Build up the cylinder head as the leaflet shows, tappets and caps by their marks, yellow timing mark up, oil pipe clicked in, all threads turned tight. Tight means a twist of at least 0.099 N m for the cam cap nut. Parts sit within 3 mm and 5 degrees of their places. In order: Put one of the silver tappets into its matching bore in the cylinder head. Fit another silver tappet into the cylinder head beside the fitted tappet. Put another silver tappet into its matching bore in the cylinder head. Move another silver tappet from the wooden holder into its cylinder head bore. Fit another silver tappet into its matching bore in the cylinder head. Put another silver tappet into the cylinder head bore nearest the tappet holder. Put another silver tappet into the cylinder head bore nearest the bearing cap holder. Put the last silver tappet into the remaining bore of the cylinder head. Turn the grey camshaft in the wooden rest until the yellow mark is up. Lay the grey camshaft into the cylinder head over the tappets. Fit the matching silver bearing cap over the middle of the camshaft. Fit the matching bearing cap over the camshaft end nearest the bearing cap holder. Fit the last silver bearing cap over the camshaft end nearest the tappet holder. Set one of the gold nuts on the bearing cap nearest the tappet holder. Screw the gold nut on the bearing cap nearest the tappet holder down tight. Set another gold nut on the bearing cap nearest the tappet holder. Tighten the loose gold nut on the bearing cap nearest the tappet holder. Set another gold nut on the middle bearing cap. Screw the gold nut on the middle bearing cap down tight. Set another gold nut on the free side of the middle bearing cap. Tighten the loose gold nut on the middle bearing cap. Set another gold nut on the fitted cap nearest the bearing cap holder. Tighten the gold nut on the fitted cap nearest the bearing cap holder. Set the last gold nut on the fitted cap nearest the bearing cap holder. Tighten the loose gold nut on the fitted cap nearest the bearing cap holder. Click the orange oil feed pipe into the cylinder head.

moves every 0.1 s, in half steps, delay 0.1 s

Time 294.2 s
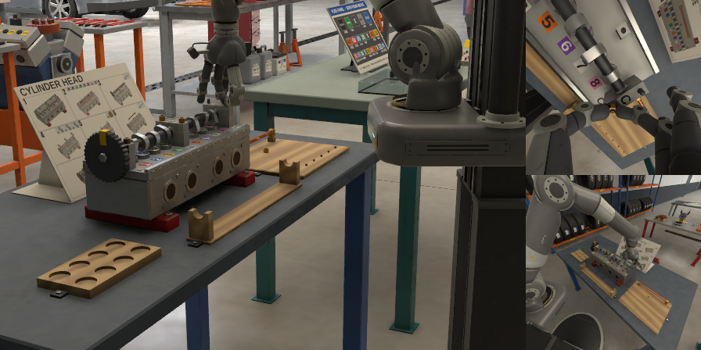C517 R475608757498600505457495590008t500482657i530598676m500513660r470595675e531485692

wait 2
Rt500510495i500499500m500484491
R500500502t500503499i500500501m500495498
Rt500499500i500501500m500501500r500501499
R500496502t500498500m500502500
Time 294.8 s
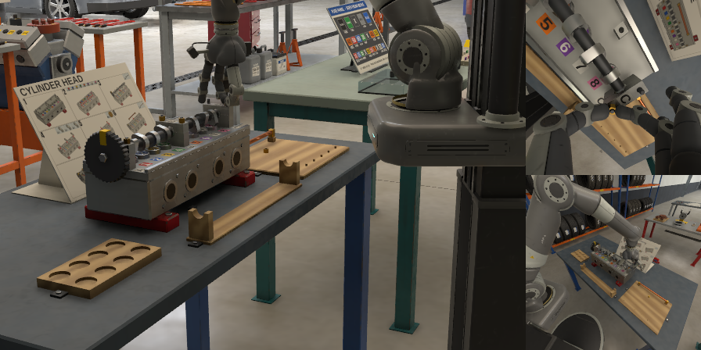C517 R475608757498600504459495591008t500482658i530596676m500513660r470595676e531485692

R502474502t500497500m500503500
R505454509500506500500t500496500i500502499m500505500r500502499
R522468541500528500500t500495500i500514492m500507500r500514493
R538502577500552500500t500497500i500516490r500517491
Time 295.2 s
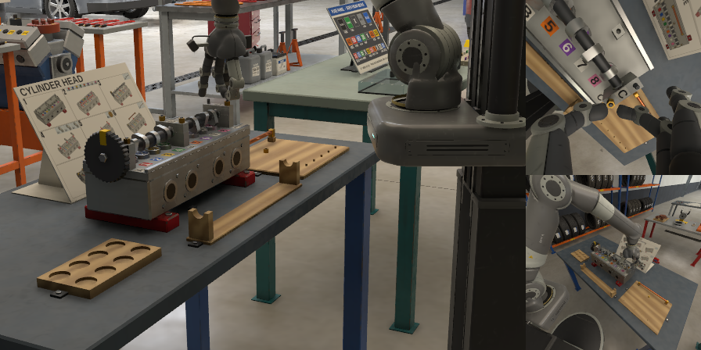C517 R475602758498600505461495592014t500479658i530597676m500516660r470596675e533484690

R544544593500562500500i500516490r500520488
R546572592500562500500i500514490r500517488
R545582587500558500500i500512491r500512491
R543584587502558500500i500508493r500507494
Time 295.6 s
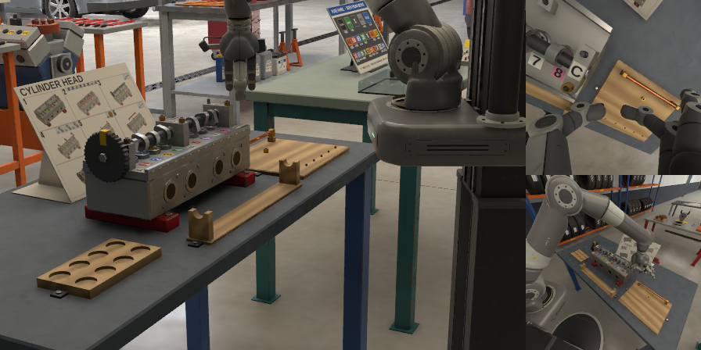C517 R485610777500600505504495600022t500476658i530616664m500522660r470617664e528491700

R545588587502558500500r500503497
R543588583502558500500i500502498r500502498
R541584581502556502500i500505496
R536576572502550502500i500505496
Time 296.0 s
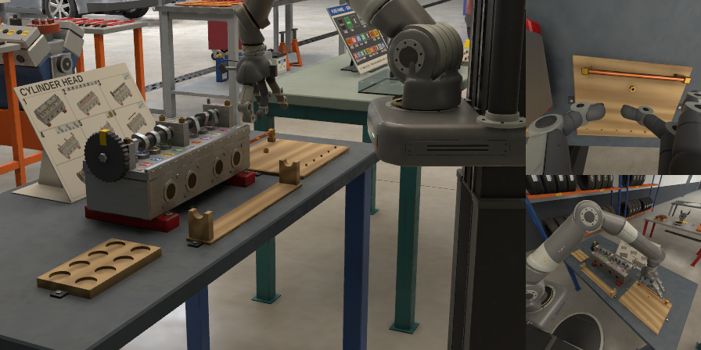C517 R494629796503600504547495588023t500476658i530621661m500522660r470624658e521508714

R525564547502532500500
R512550521504514500500
R503526506
hold
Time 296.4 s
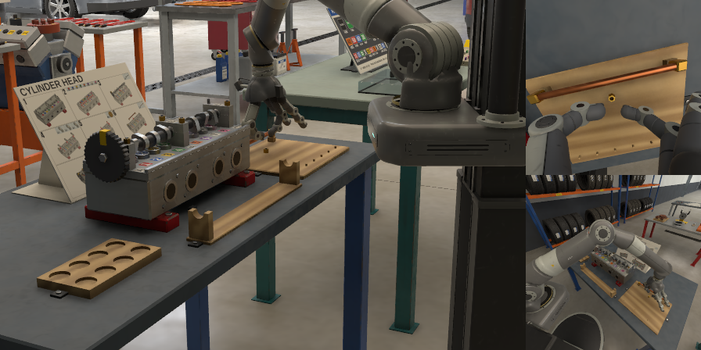C517 R500643807504600503568495573023t500476658i530624658m500522660r470625657e520522724

hold
R498500498500500500500
hold
R500500500
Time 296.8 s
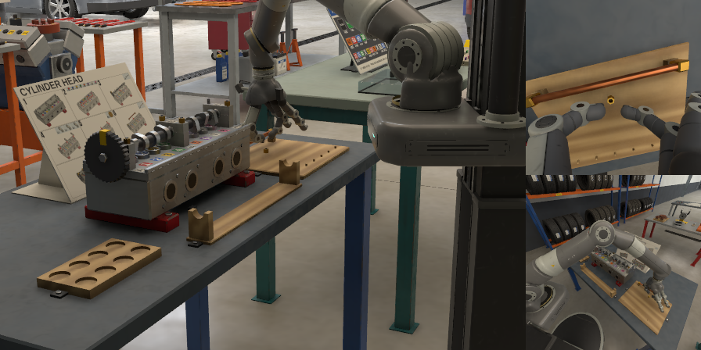C517 R500644807504600504569495573023t500476658i530624658m500522660r470625657e520522724

R500502500
R500514500
R498528500500498500500
R498532500
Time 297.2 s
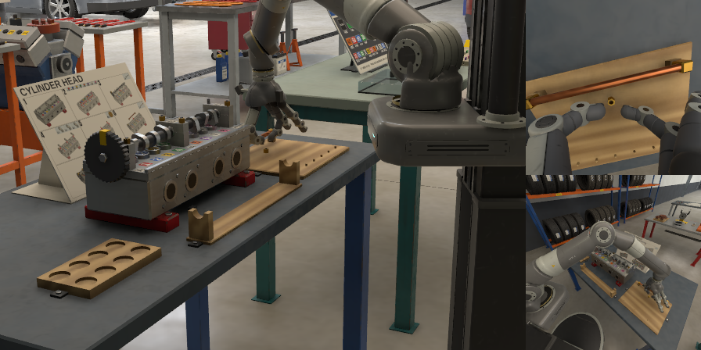C517 R500646807504600504568495573023t500476658i530624658m500522660r470625657e519523724

R498526500500498500500
R500520500
R500516500
R500508500
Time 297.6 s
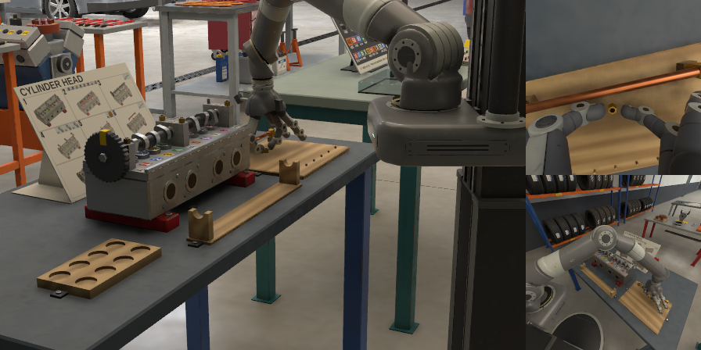C517 R500652807504600504567495574023t500476658i530624658m500522660r470625657e519527726

hold
hold
Rt500504500i500501499m500495500
hold
Rt500504500m500495500
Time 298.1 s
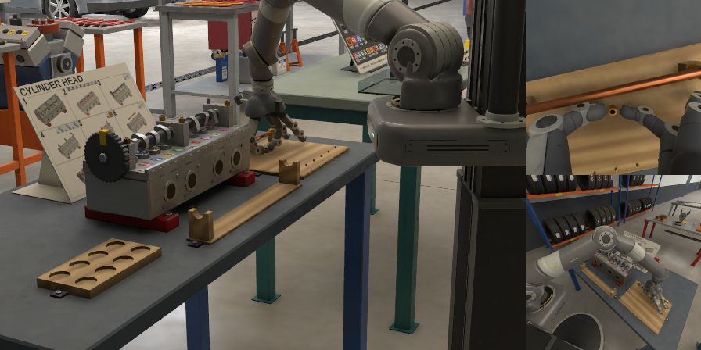C517 R500653807504600504568495574019t500477657i530623658m500520660r470625657e519528726

Rt500503501m500495500
Rt500503501m500495500
Rt500503501m500495500
Rt500499500m500499500
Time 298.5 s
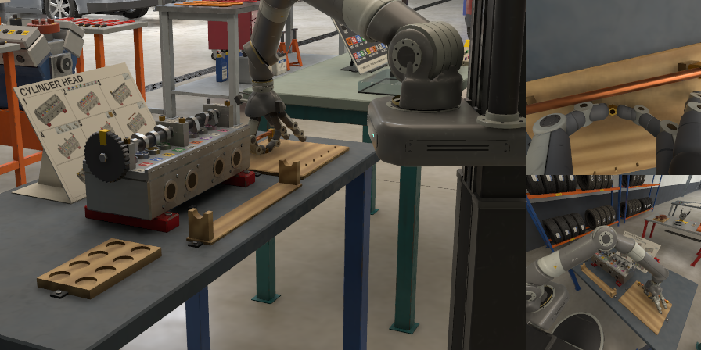C517 R500652807504600504568495574011t500481658i530623659m500515660r470625657e519528726

Rt500500499i500501499m500497498r500498502
Rt500502498i500497502m500494496r500493506
Rt500504498i500493506m500493496
R500496500i500491507r500492506
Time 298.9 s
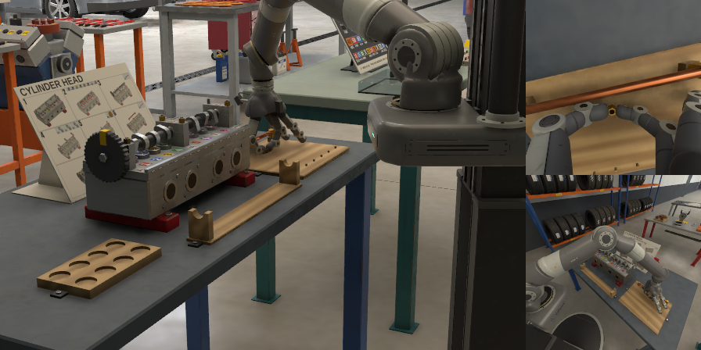C517 R500653807504600504568495574009t500481657i530617663m500513659r470620661e519528726

R500488500t500505498i500493505m500494497r500492506
R500474498i500494504r500492506
R496460496i500494504m500493497r500492505
R484444482500506500500i500494504r500492505
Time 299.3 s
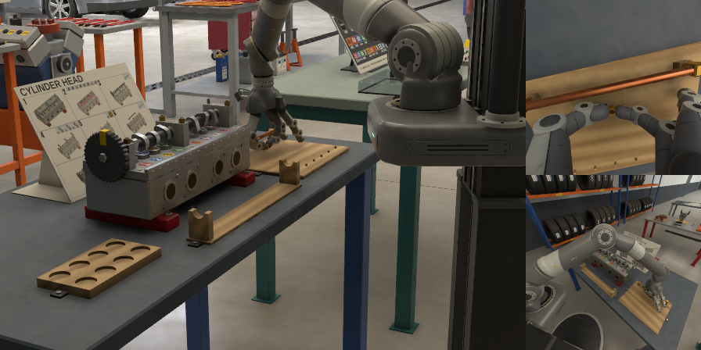C517 R500649807504600504568495573008t500481657i530610669m500513659r470612667e519526725

R464430458500516500500i500494503r500492505
R449422438500522500500r500492505
R443418429500524498500i500497501r500492505
R442416427498526498500i500495503r500494503
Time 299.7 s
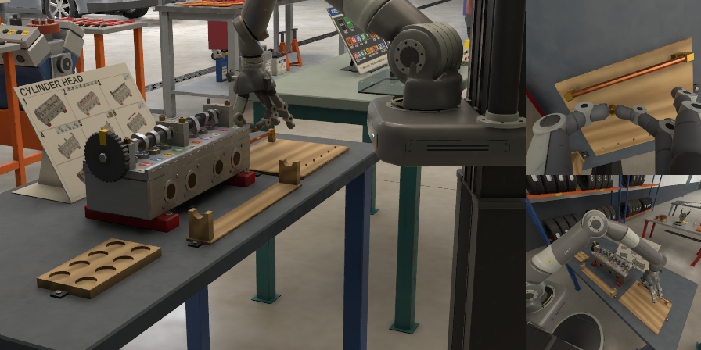C517 R491633797503600504576495564008t500481657i530603672m500513659r470602673e516515715

R440416427498526500500i500494503
R440416427498526500500
R440416427498526498500r500498501
R440424427498526498500i500497501r500497501e496468441
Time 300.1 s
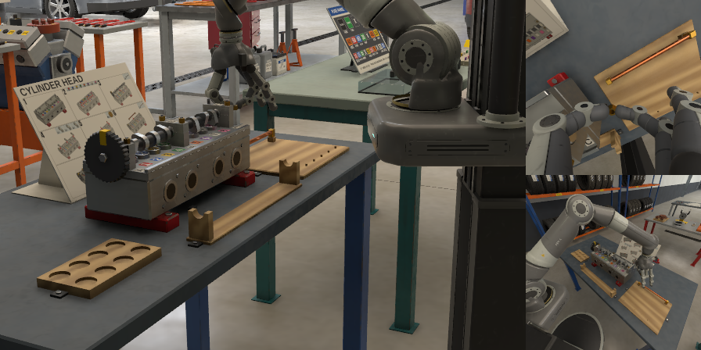C517 R478614780504600503588495547008t500481657i530597675m500513659r470597675e513504699

R438436427498526500500
R447458438498522500500
R461484455500516500500
R477500473500510500500
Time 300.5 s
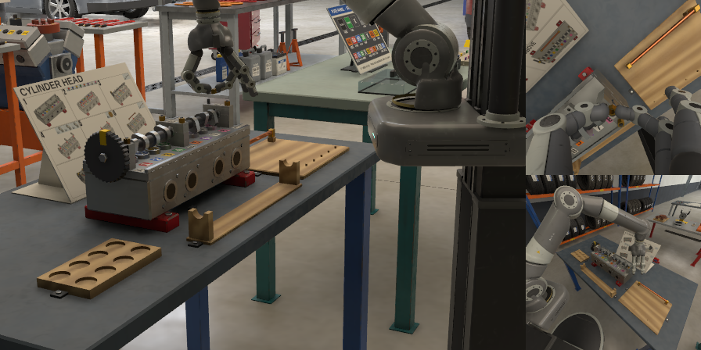C517 R466602766505600502595495531008t500481657i530595676m500513659r470594676e512499687

hold
hold
hold
R500502500
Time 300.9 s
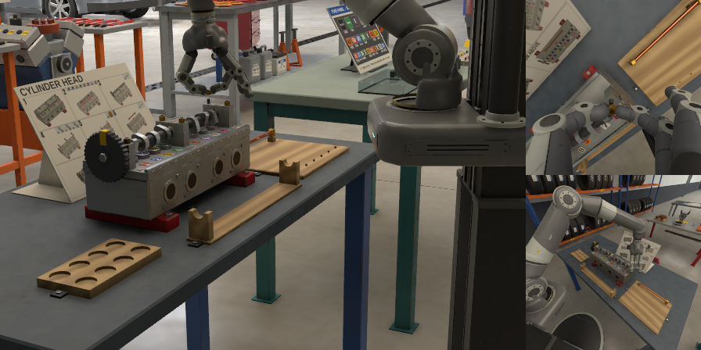C517 R464602763505600502596495528008t500481657i530595676m500513659r470594676e511499684

hold
R500502500500498500500
R500508500500494500500
R498516500500492500500
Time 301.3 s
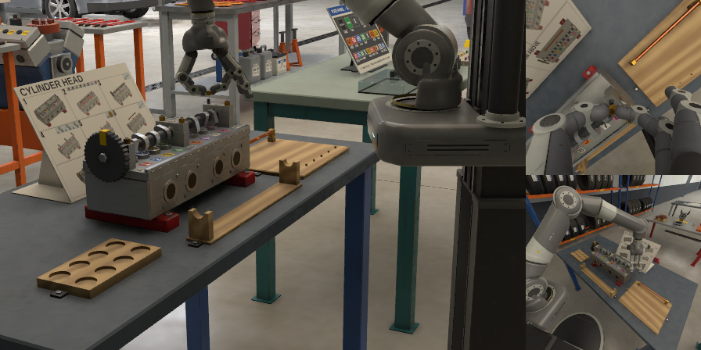C517 R464603763505600502596495529008t500481657i530595676m500513659r470594676e511499684

R498518500500494500500
R500514500
R502512500
R502510500500506500500
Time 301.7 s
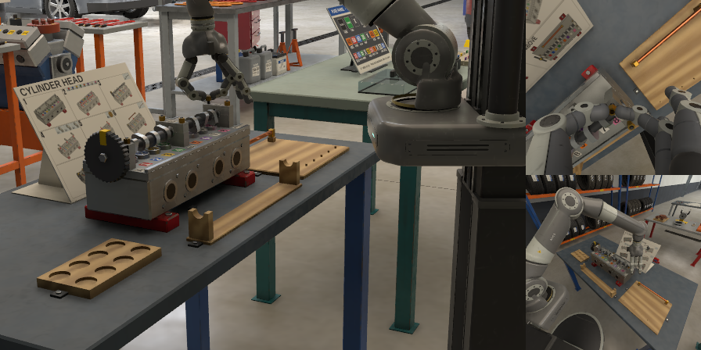C517 R464606763505600502594495533008t500481657i530595676m500513659r470594676e510500685

R500506500500540500500
R500504498500576500500
R500504498500590500500
R500502498500594500500
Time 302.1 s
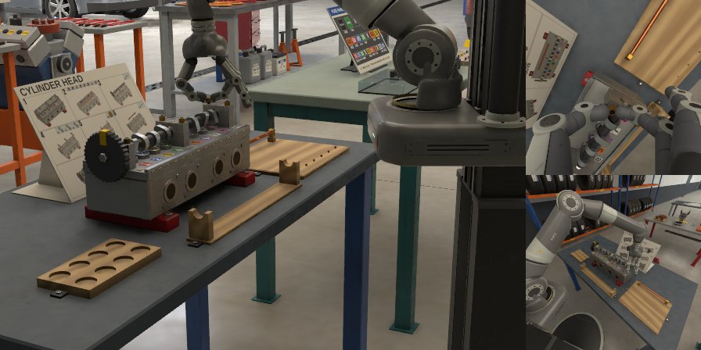C517 R464607763505600500600495494008t500482657i530595676m500513659r470594676e507502684

R500502498500594500500
R498502498500594500500
R498502498500594500500
R498502500498586500500
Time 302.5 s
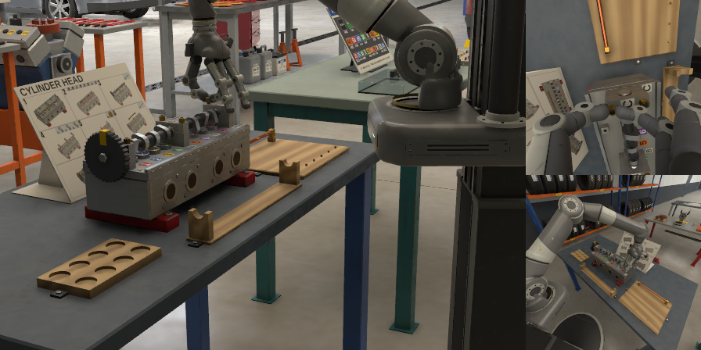C517 R464607763503600496564495424008t500482657i530595676m500513660r470594676e501509680

R498502500498552500500
R498502500500518500500
hold
hold
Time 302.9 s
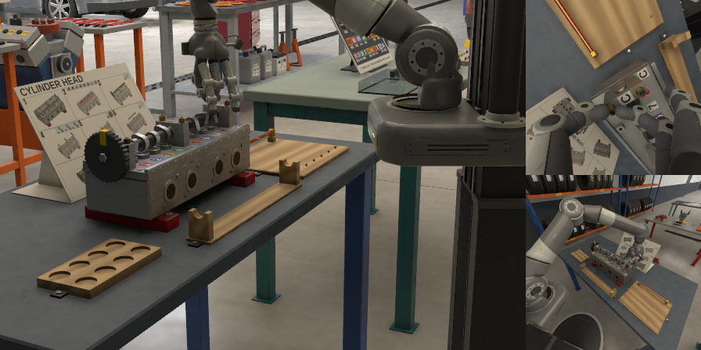C517 R464607763502600495545495411008t500482657i530595676m500513660r470594676e499511679

Rt500503499m500495498
Rt500501500m500498500
Rt500499500m500501500
Rt500498500m500502500
Rt500496500m500503500
R500500500t500495500m500504500
Rt500494501i500515492m500506500r500515492
Rt500497501i500517491r500517491
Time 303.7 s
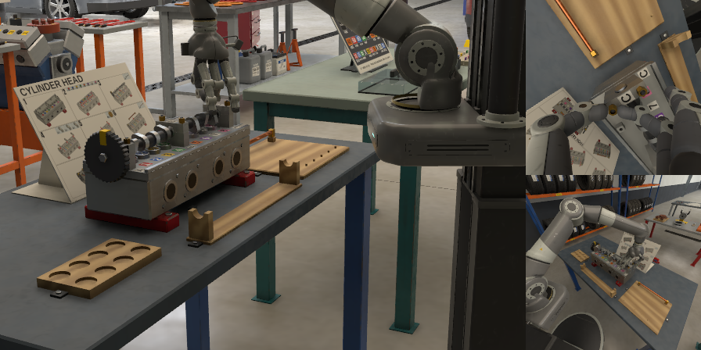C517 R463608763502600495545495411015t500479657i530595676m500517660r470594676e499511679

Ri500520488r500517490
Ri500516489r500516489
R500500500500494500500i500513490r500514490
R500496500500462500500r500511492
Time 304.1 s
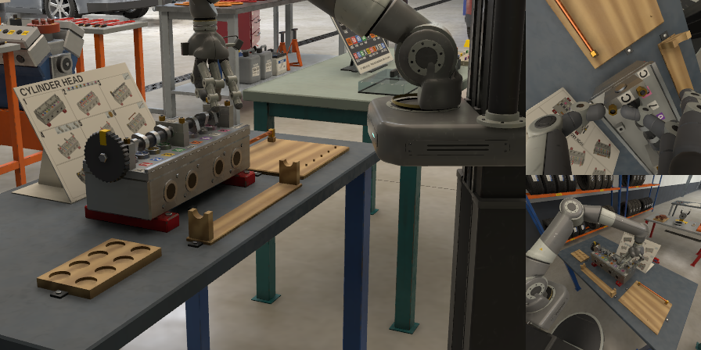C517 R463607763502600495545495411023t500476658i530615665m500522660r470613666e499511679

R504492502500426500500i500505496
R512492517500410500500r500502498
R513498530500408500500
R483506524500400500500
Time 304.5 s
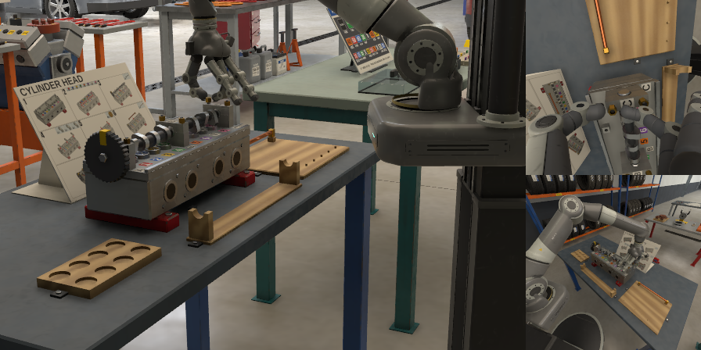C517 R465606764504600497581495441023t500476658i530625657m500522660r470624658e503507682

R454508511500408500500i500501499
R470506497502486500500
R501502490502572500500
R510500487500608500500
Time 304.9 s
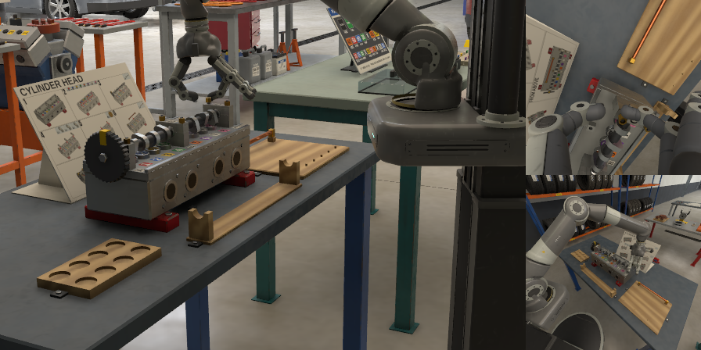C517 R460608768506600499599494487023t500476658i530623658m500522660r470624657e504508687

R500500486500616502500
R485500490500616502500
R481500494500600500500
R500496486500518498500m500491497
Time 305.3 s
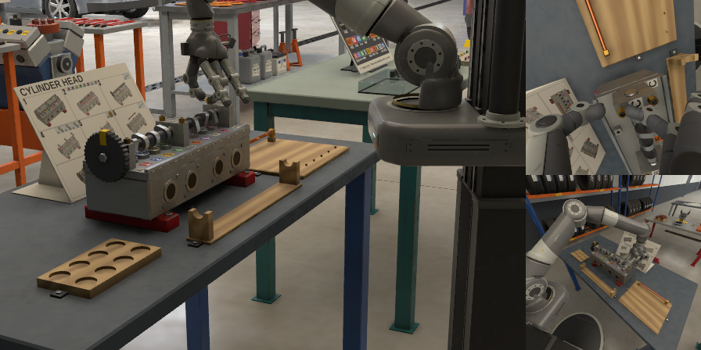C517 R461607766502600496555495417030t500476658i530623658m500529662r470624657e499513682

R525492475500432500500m500491497
R537490496500396500500m500494497
R527496529500390500500m500498499
R488508535498390500500m500501500
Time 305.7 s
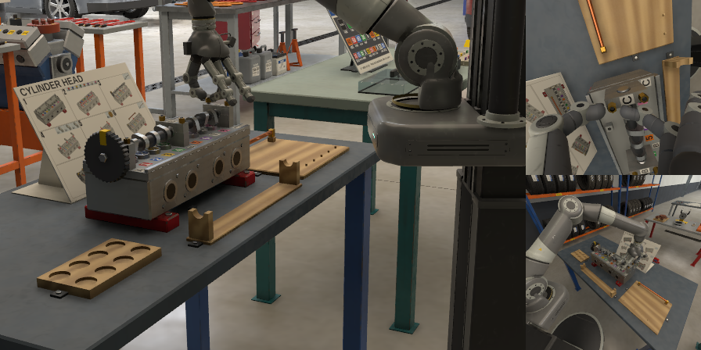C517 R464606763504600497577495436021t500476658i530623658m500520659r470625657e502508680

R456510517498398500500m500502501
R468506496500476500500m500502501
R497502488502566500500
R510500487502608500500
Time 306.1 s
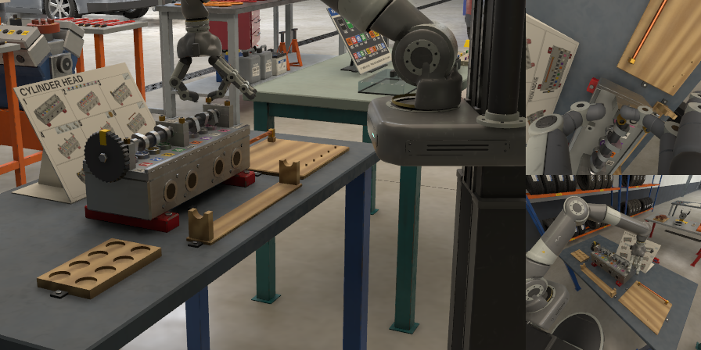C517 R460608768505600499599495489022t500476658i530623658m500521659r470625657e504508687

R500500486500616500500m500501500
R487500490500616500500e477528485
R478500496500606502500m500497499
R497496488500528500500m500492498
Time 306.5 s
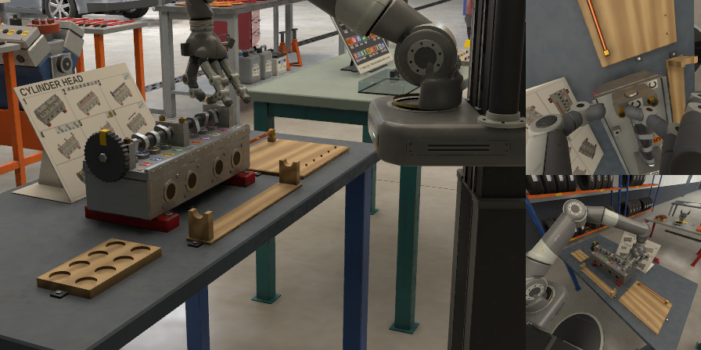C517 R461608766503600496557495418030t500476658i530623658m500529662r470625657e500513683

R523492472500436500500m500491497
R535490492500396500500m500493498
R529496527500392500500m500498499
R494506538498390498500m500501500
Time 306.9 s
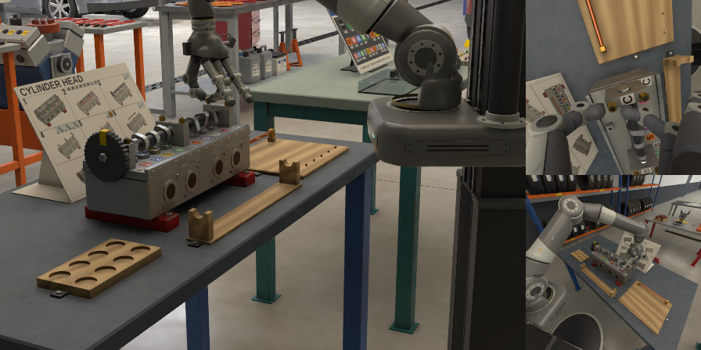C517 R464606763504600497576495435022t500476658i530623658m500521660r470625657e503507681

R456510519500394500500
R464508496500466500500m500502501
R496502485500560500500
R509500489502606500500
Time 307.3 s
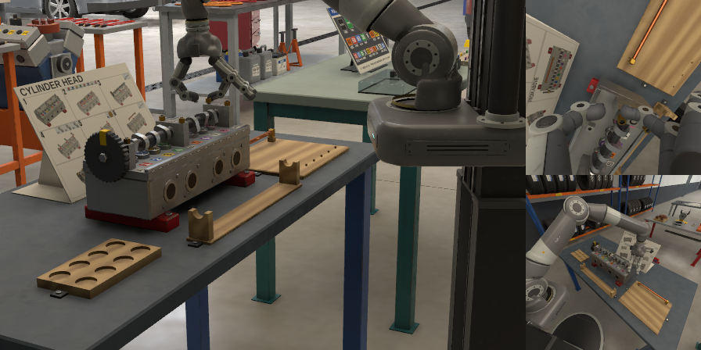C517 R460608767506600499599494490022t500476658i530623658m500521660r470625657e504508688

R502500486500616500500
R487500490500616502500
R478502498500608502500m500496499
R493498487500536500500m500492497
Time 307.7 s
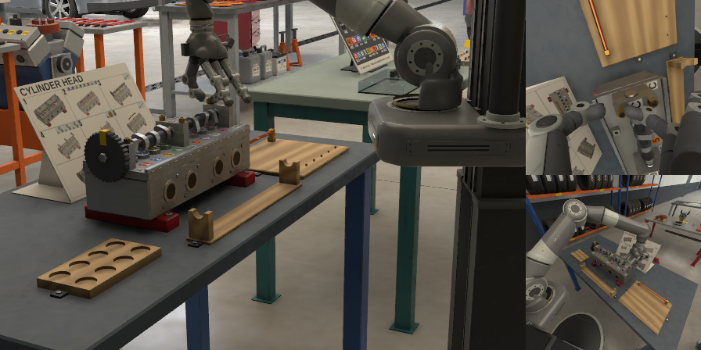C517 R461608766503600496559495419030t500476658i530623658m500529662r470625657e500512683

R521492472500444498500m500490496
R535490490500400500500m500492496
R531494526500392500500m500497499
R498506536500390500500m500501501
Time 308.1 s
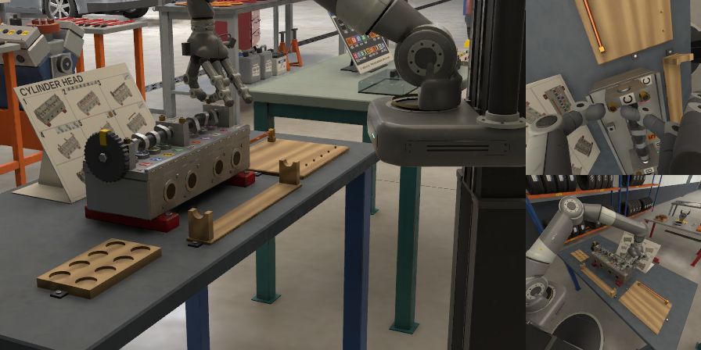C517 R464607763504600497574495433021t500476658i530623658m500520659r470625657e502508680

R458510519498390500500m500503502
R462506500500456500500
R493502489502552500500
R510500487500604500500
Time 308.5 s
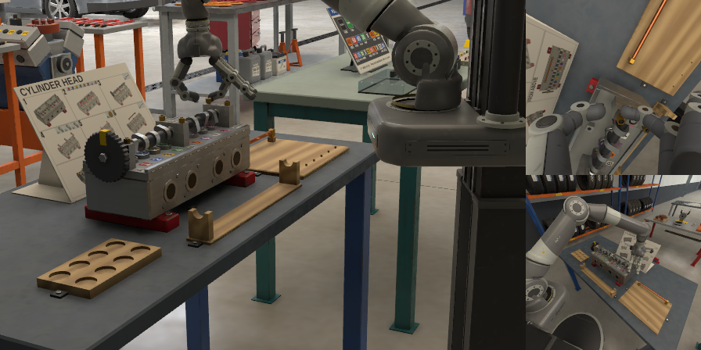C517 R460608768505600499599494491022t500476658i530623658m500521660r470625657e504508688

R504500484500616500500
R489500491500616500500m500499499
R478500498500612502500
R491498491500546500500m500493497
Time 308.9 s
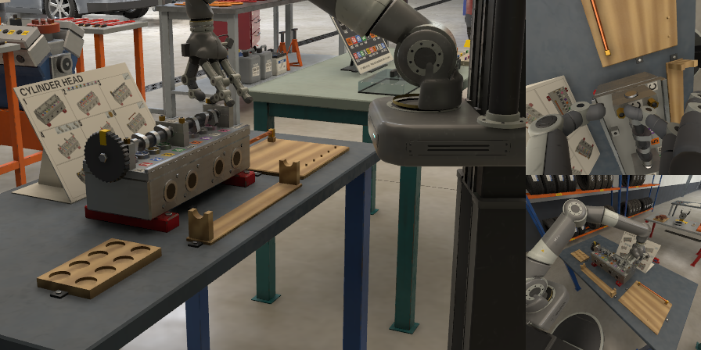C517 R461608766503600495552495415030t500476658i530623658m500529663r470625657e498515682

R519494474500452500500m500490496
R536490486500400500500m500492497
R534492522500390500500m500496499
R518500534500420500500m500501501
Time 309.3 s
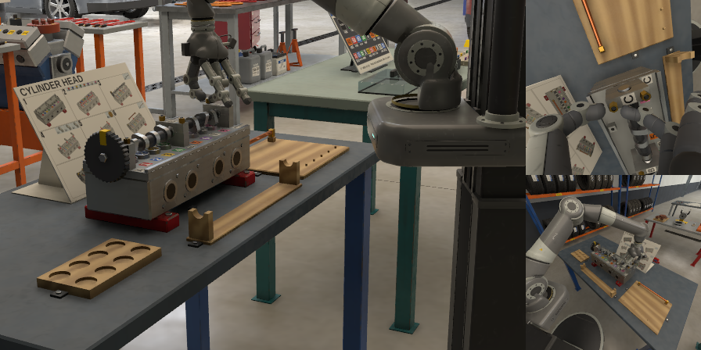C517 R464607763504600497572495431021t500476658i530623658m500520659r470625657e502508680

R506502519500468500500
R502498500500494500500m500503501
R498498496
hold
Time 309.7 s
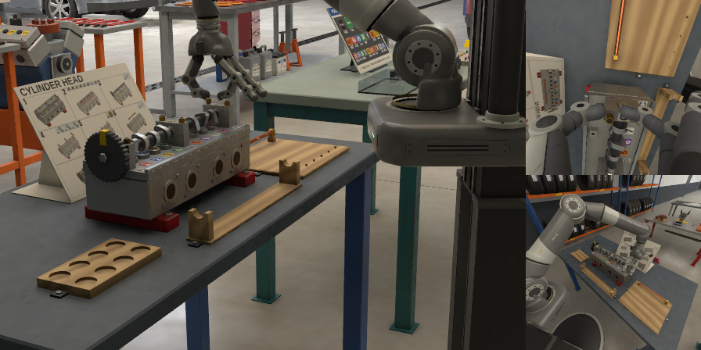C517 R466607767505600498592495462022t500476658i530623658m500521660r470625657e505506685

R482504502500470500500
R454508501500424500500
R460508500500456498500
R492504495500542500500
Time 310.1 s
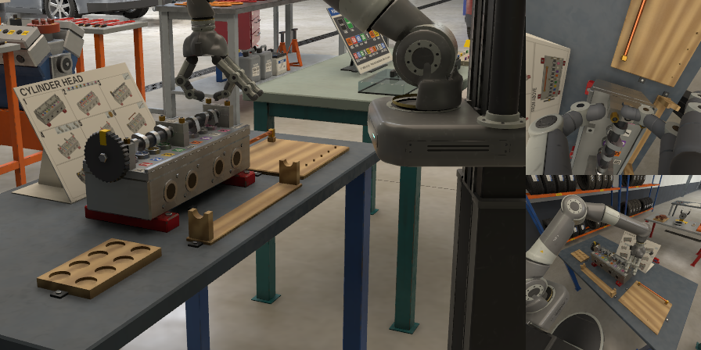C517 R461608767505600499599495489023t500476658i530623658m500522660r470625657e505507687

R509500489502600502500e486508480
R506498485500616500500
R491500489500616500500
R480502498500614500500m500496499
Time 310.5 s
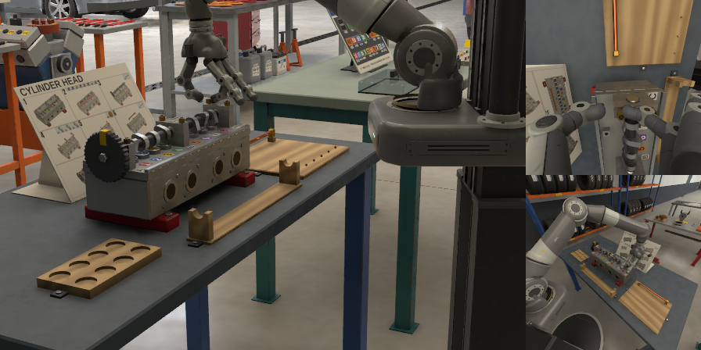C517 R462608767504600497578495437026t500476658i530623658m500525661r470625657e501510684

R491498491500554500500m500492498
R517492476500460500500m500490497
R534490486500404500500m500493497
R534494520500390500500
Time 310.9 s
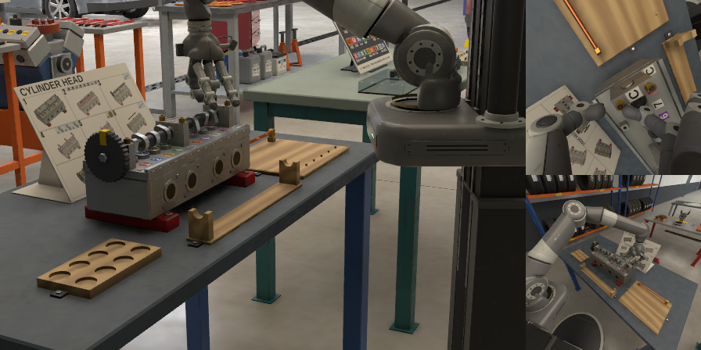C517 R461608763503600496554495416023t500476658i530623658m500522660r470625657e500511680

R506504537498390500500m500501500
R465508524498390500500m500502501
R457506503
R487502489502532500500m500502501
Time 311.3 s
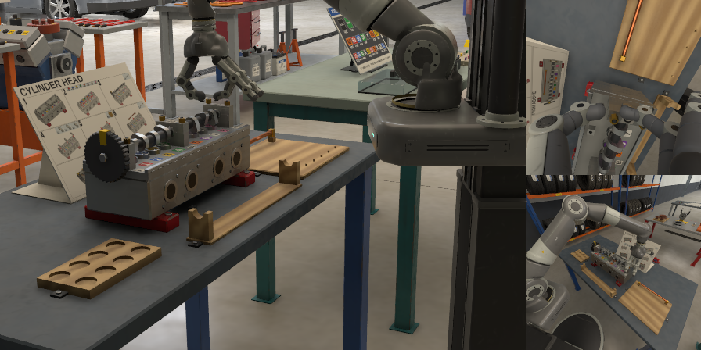C517 R462608768505600499599495486021t500476658i530623658m500520659r470625657e505507688

R508500487502596500500
R506500487500616502500
R491502487500616502500
R479502494500616500500
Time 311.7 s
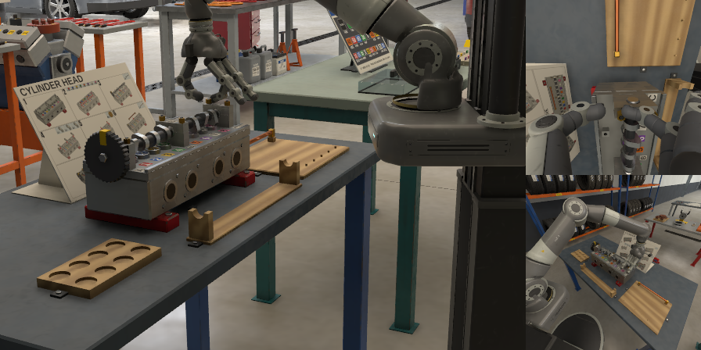C517 R462608767504600497579495439025t500476658i530623658m500524661r470625657e502510684

R487498490500562500500m500493498
R513494475500468500500m500490497
R534490482500408500500m500492497
R534492516500392500500m500496498
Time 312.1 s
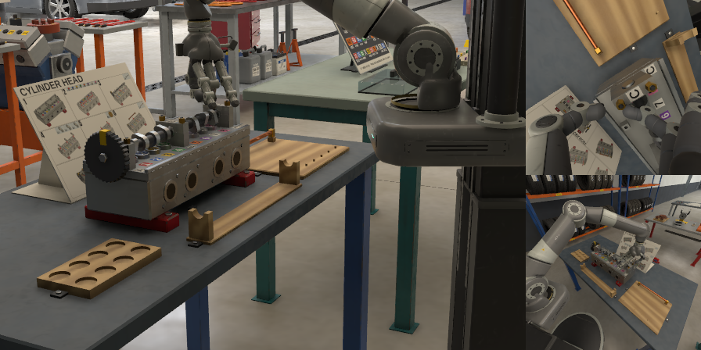C517 R461608763503600496553495415024t500476658i530623658m500523661r470625657e499511680

R508502535498390500500m500501500
R469510527498388498500
R457506507500432500500
R483504490502524500500
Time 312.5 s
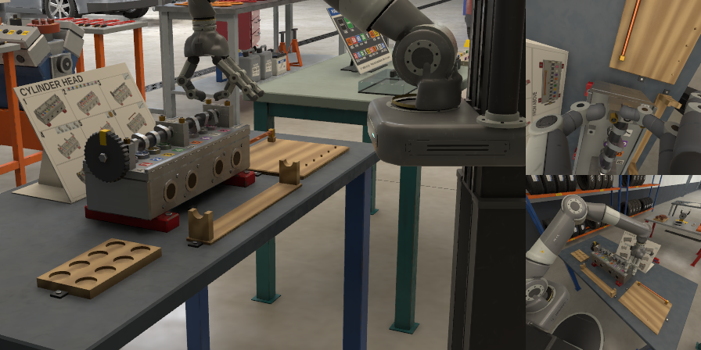C517 R462608768505600499599495485021t500476658i530623658m500520659r470625657e505507687

R506502487502592500500
R506500487500614500500
R493500487500616502500
R479502492500616502500m500498500
